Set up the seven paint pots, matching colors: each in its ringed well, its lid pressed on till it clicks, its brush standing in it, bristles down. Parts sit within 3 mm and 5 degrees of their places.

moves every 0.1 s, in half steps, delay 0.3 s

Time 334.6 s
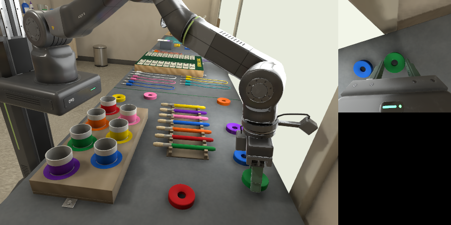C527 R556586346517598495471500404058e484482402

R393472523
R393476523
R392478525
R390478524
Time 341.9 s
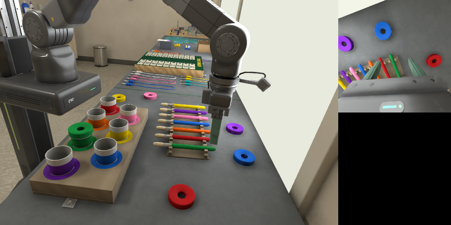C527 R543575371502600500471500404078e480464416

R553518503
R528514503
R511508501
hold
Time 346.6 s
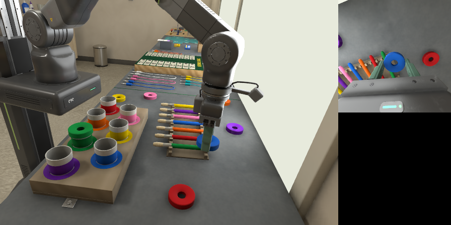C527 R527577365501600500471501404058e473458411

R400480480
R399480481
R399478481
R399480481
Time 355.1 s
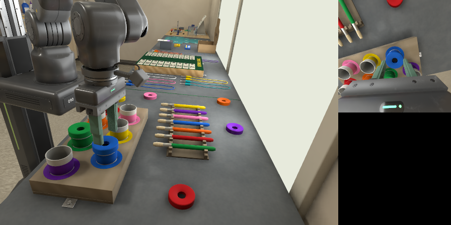C527 R473568352500600500471500404070e444439404

R590526466
R593528465
R590528466
R582524468
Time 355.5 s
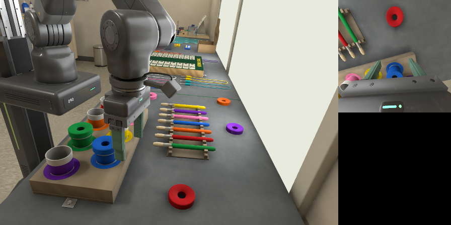C527 R490572345500600500471500404078e455449399

R571520472
R550514481
R531508489
R513502496
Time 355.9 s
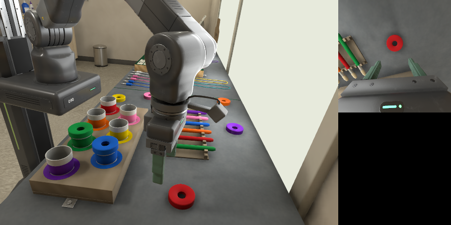C527 R509578338500600501471500404078e466463394

R504500502
hold
hold
R499506502
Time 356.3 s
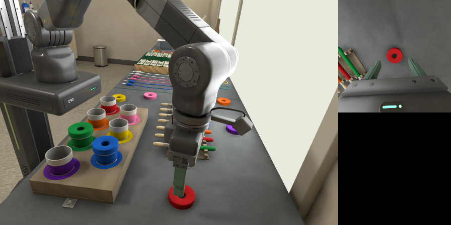C527 R515580335500600500471500404078e468466393

R497518501
R496534503
R498544504
R498544504
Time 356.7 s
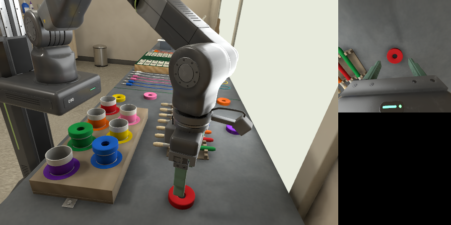C527 R515581335500600500471500404078e469467393

R498536504
R499524502
R499516502
hold
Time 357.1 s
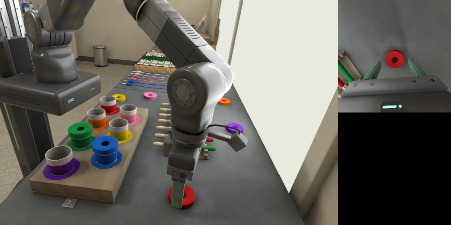C527 R515591335500600500471500404078e471472391

R499500502
R499498502498500499465
hold
R499498502500500500500
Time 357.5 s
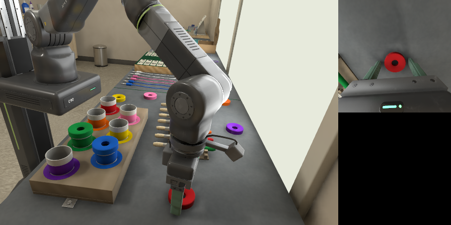C527 R515594335500600500471500404078e472474391

hold
hold
hold
hold
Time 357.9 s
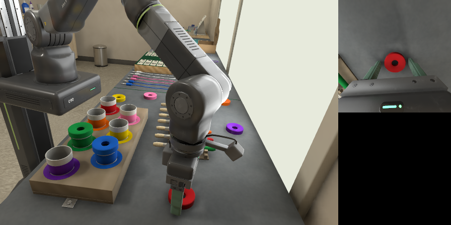C527 R515594335500600500471500404060e472474391

hold
R498486504
R497470505
R493448510
R485432519
R473424540
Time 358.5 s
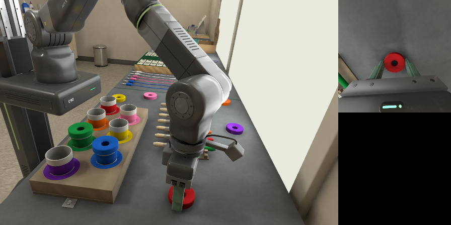C527 R515592335500600500471500404058e471472391

R457432561
R446446573
R441462580
R439474583
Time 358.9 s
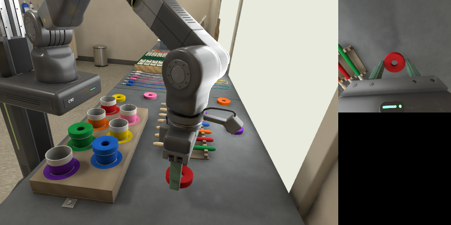C527 R511578342500600500471500404058e464457399

R438482585
R438486585
R438486585
R437486587
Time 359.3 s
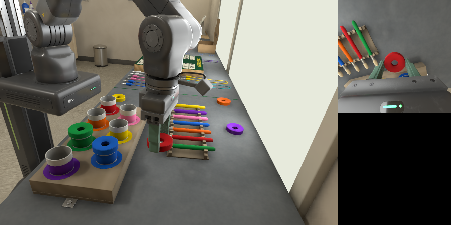C527 R498571359501600500471500404058e456443409

R437488587
R438488585
R438488585
R436488584
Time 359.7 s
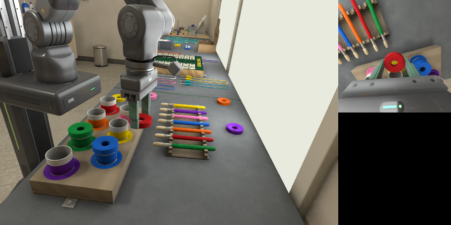C527 R484568377500600499471500404058e447434420

R435488586
R437492587
R438498585
R444508577
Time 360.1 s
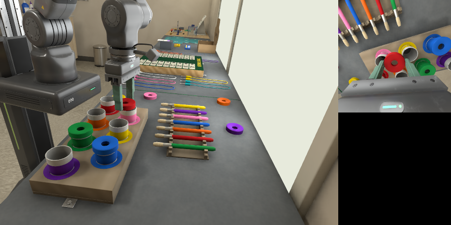C527 R471566395500600499471500404058e437426431

R453516564
R470522541
R485522519
R495514506
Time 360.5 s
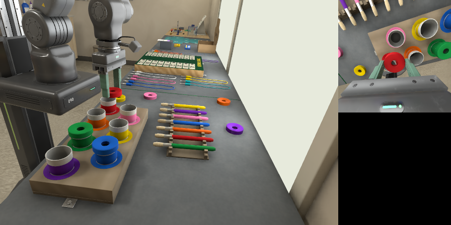C527 R458566413500600499471499404058e432423440

hold
hold
hold
hold
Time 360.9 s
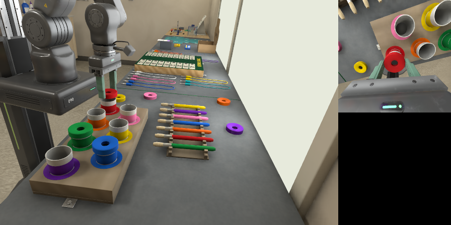C527 R455570417500600500471500404058e435424440

hold
R500502500
R501502498
hold
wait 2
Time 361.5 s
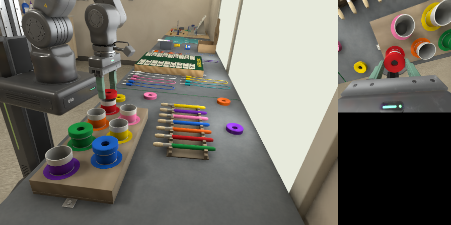C527 R455570416500600500471500404058e435424439

R500506500
R500514500
R498518499
R497516501
R499514502
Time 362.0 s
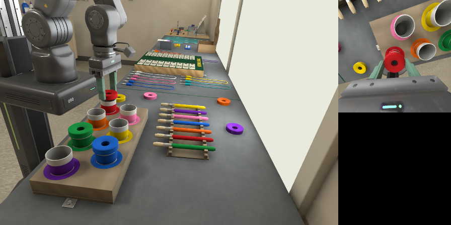C527 R455572416500600500471500404058e437425439

R500516500
R498520499
R497518501
R500520500
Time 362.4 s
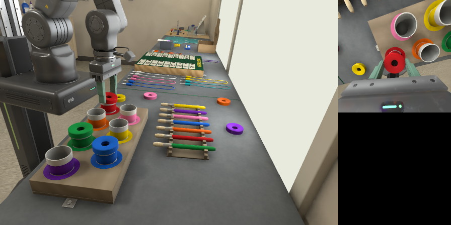C527 R456575416500600500471500404058e442427437

R504522500
R505522498
R504518497
R503506499
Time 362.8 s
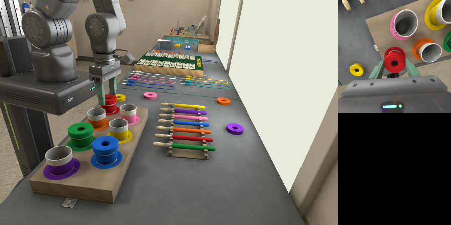C527 R455576416500600500471500404059e444428437

R503498499500500500520
R503494499
hold
hold
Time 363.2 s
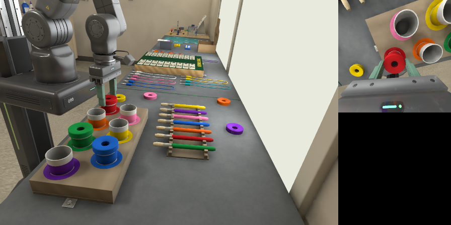C527 R455577416500600500471500404058e444428437

hold
hold
hold
hold
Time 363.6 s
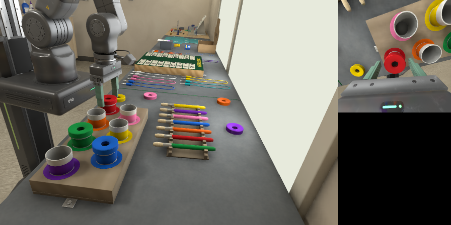C527 R455576416500600500471500404078e443428437

R498488499
R499476502
R501464507
R507460517
R519472537
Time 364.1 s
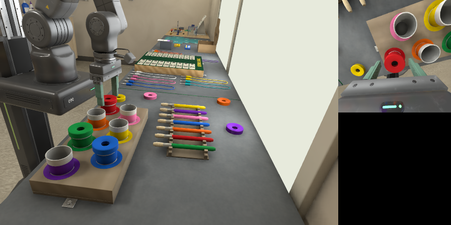C527 R455573416500600500471500404078e440426438

R530488559
R542502576
R546512585
R549520588
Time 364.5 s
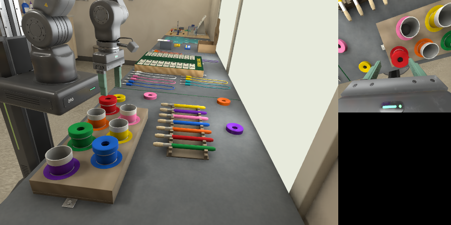C527 R459568424500600500471500404078e432423445

R549524588
R549526588
R547526588
R547526588
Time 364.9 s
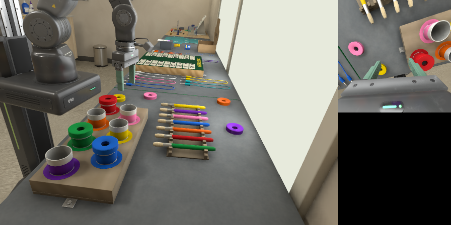C527 R470571442500600499471499404078e440426456

R547526588
R543524581
R537520569
R527514548
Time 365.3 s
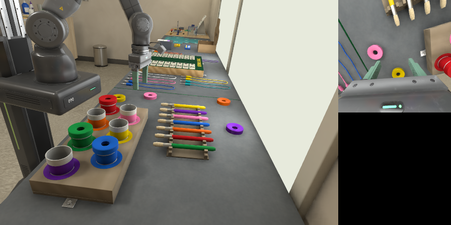C527 R480577461500600499471499404078e449431468

R517508529
R505502512
R501500503
R498500499
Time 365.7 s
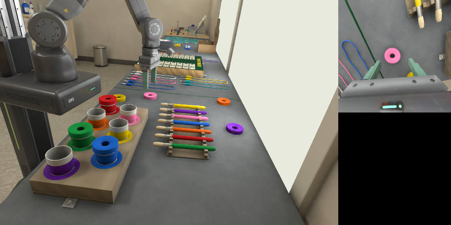C527 R486580473500600499471499404078e452435475

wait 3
R499498497
R497498496
hold
hold
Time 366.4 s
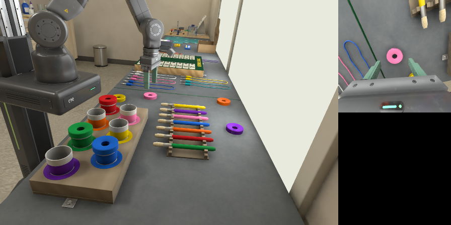C527 R486580473500600500471500404078e453436476

hold
R498506499
R498518499
R498534499
R497546501
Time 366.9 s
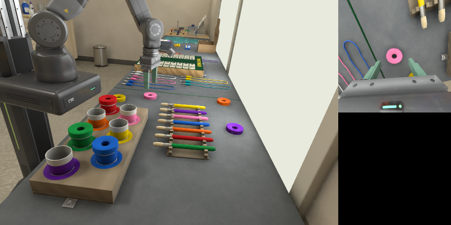C527 R486581473500600500471500404078e453436476

R497544501
R498536499
R499526497
R499516497
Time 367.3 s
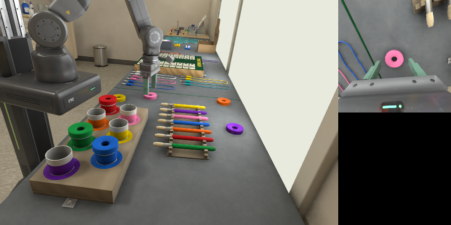C527 R486590473500600500471500404078e461442480

R498506499
hold
R498500499
R498500499500500500465
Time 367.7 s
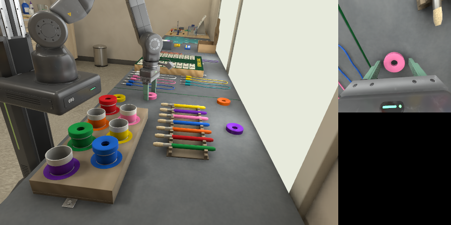C527 R486594473500600500471500404078e464445481

hold
hold
hold
hold
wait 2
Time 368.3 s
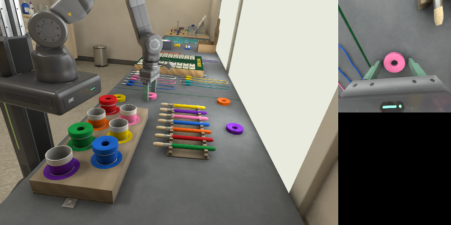C527 R486594473500600500471500404070e464446481

hold
R498486499
R497472496
R496452482
R493438465
